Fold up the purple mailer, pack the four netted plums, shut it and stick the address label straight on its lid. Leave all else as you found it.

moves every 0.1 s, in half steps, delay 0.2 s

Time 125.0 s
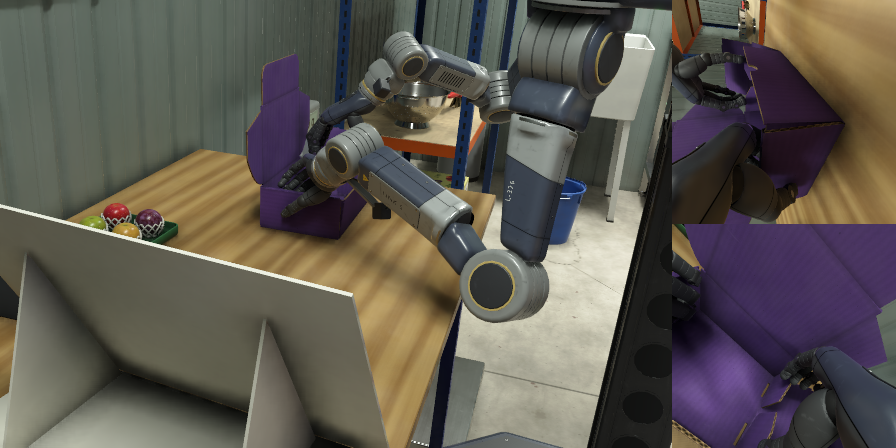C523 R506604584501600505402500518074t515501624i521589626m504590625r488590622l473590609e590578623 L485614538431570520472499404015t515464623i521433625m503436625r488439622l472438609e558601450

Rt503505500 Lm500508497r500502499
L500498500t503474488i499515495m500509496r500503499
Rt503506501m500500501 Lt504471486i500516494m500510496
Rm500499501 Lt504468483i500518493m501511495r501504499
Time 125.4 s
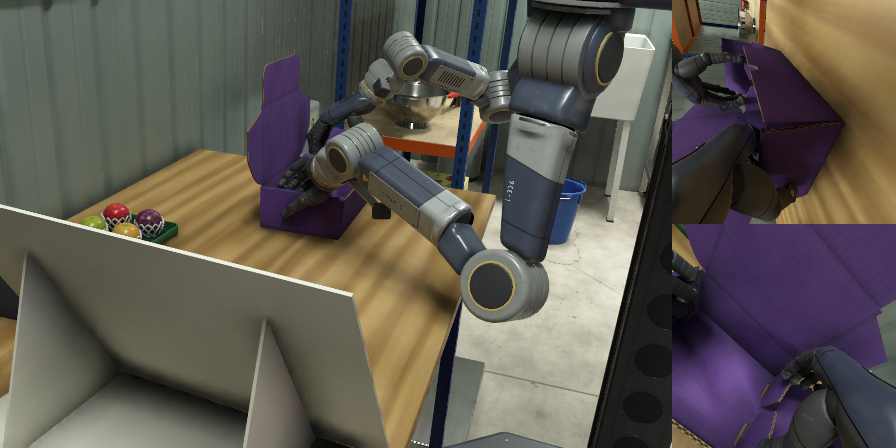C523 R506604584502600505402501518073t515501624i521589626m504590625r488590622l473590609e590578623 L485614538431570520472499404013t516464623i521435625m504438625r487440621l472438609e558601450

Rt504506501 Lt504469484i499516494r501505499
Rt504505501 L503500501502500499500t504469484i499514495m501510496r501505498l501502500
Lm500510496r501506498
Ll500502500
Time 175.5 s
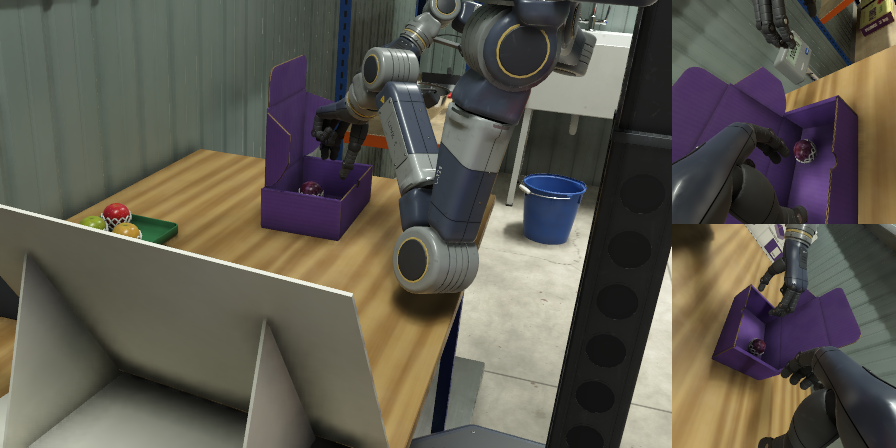C523 R525582610467594510442488419073t515503624i521591625m504590625r487591622l473591608e628554636 L504595547479597507534514407059t515490624i524416625m507416625r490460566l479461559e543604470

L468498405500494496500
L444500419500494494500
L420504441500496494500
L406504469502498495500e406490447
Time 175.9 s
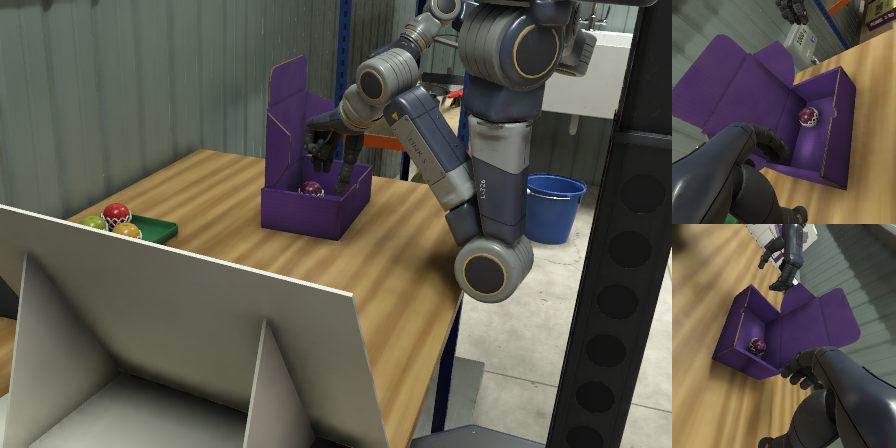C523 R525582610467594510442488419073t515503624i521591625m504590625r487591622l473591608e628554636 L501594526482598507539513409060t515490624i524416625m507416625r490460566l479461559e560605473

L399504491502498495500e402482444
L399504502e409474457
L400504508504500499500e417470471
L400504510504498499500
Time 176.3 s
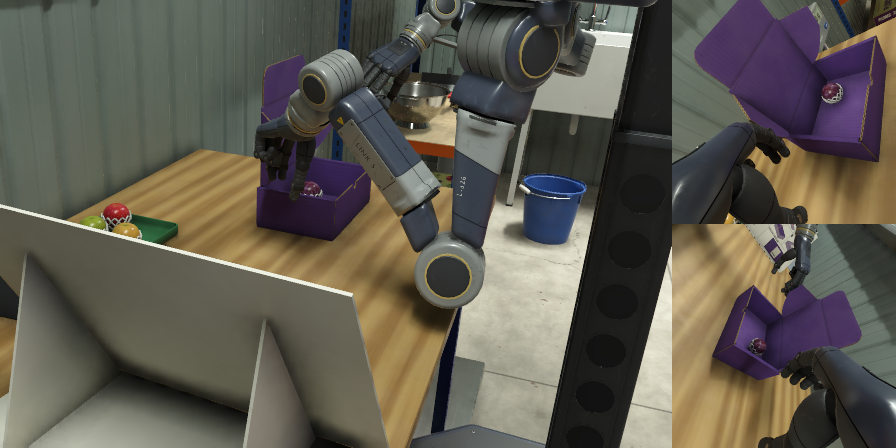C523 R525582610467594510442488419073t515503624i521591625m504590625r487591622l473591608e628554636 L481595518486599507542512410060t515490624i524416625m507416625r490460566l479461559e541603463

L400504510503498497500
L400506508503500497500
L398506509504500499500
L399506510504500499500
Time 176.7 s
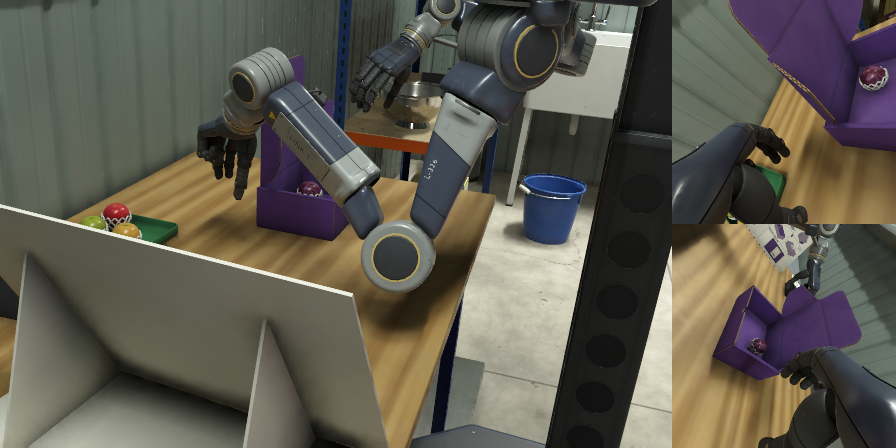C523 R525582610467594510442488419073t515503624i521591625m504590625r487591622l473591608e628554636 L462596520489599508542512410060t515490624i524416625m507416625r490460566l479461559e523596458

L400506510504500499500
L400506510
L400506510502500499500
L400508510504500499500
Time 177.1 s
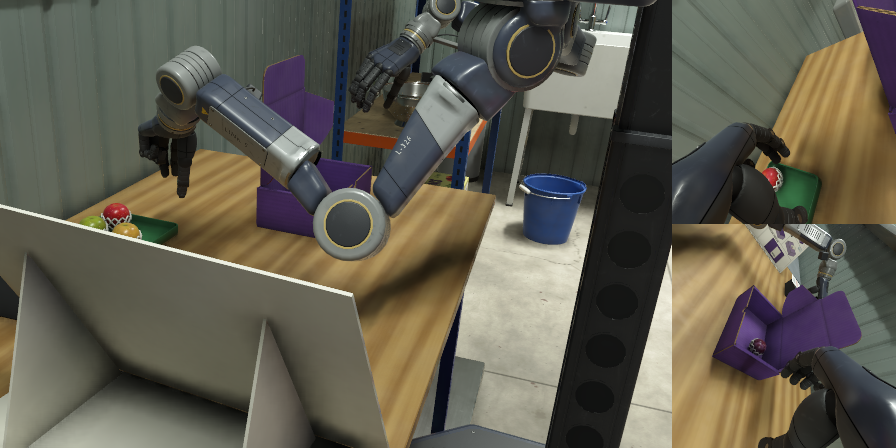C523 R525582610467594510442488419073t515503624i521591625m504590625r487591622l473591608e628554636 L436597522492599511543513411060t515490624i524416625m507416625r490460566l479461559e508586459

L423506507502498499500
L467504503
L496502500501500502500
hold
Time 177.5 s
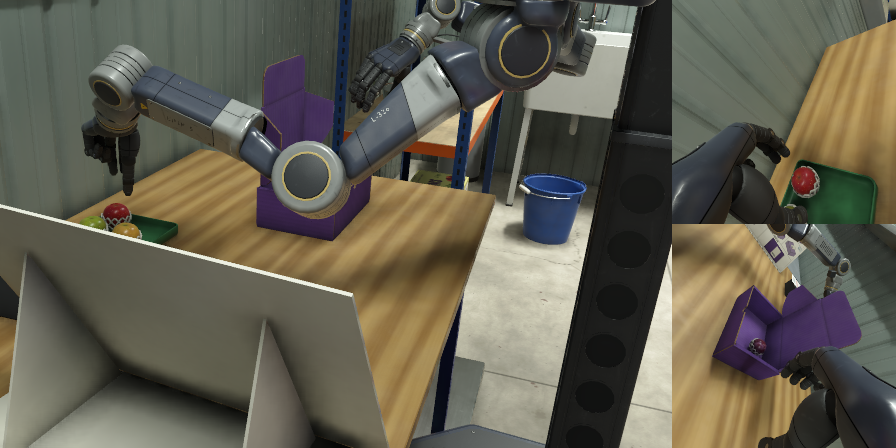C523 R525582610467594510442489419073t515503624i521591625m504590625r487591622l473591608e628554636 L416598524494599513543514411060t515490624i524416625m507416625r490460566l479461559e495574465

hold
L495530515
L488554530
L491560527e497500519
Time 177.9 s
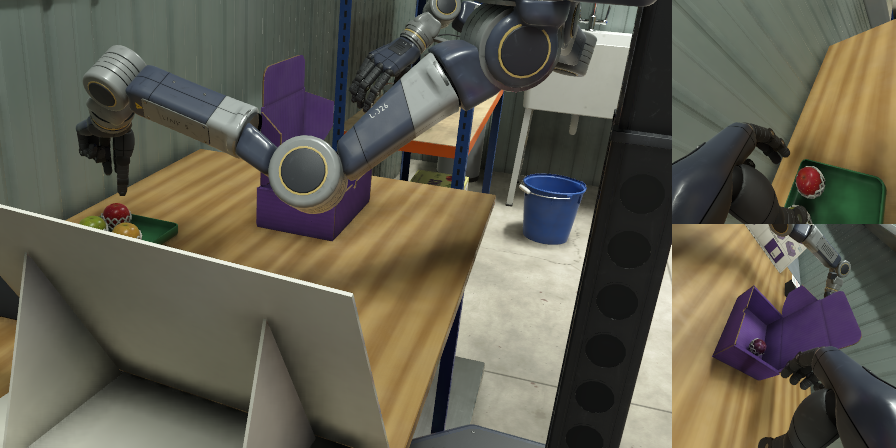C523 R525582610467594510442488419073t515503624i521591625m504590625r487591622l473591608e628554636 L415598524494599513543514411060t515490624i524416625m507416625r490460566l479461559e495574465

L495552515
L498548505
L500542500
L501524497
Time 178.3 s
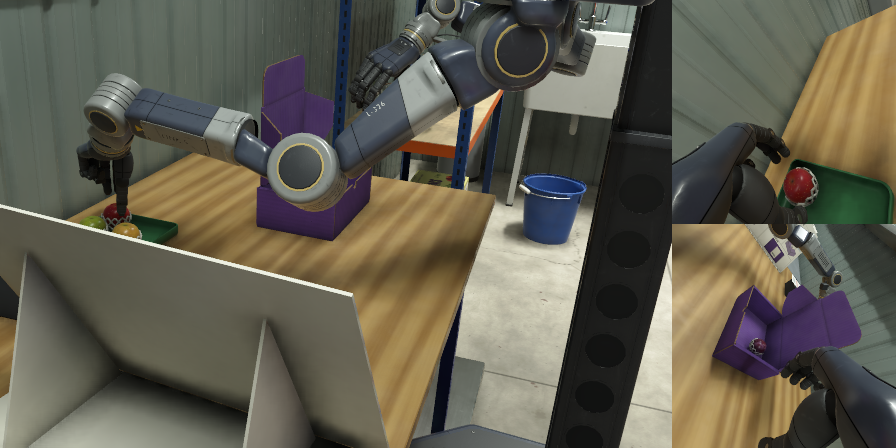C523 R525582610467594510442488419073t515503624i521591625m504590625r487591622l473591608e628554636 L413610529494599513543514411060t515490624i524416625m507416625r490460566l479461559e495574469

hold
hold
Lt500495500i500504500m500504500
L504500499t500487500i500512500m500512500
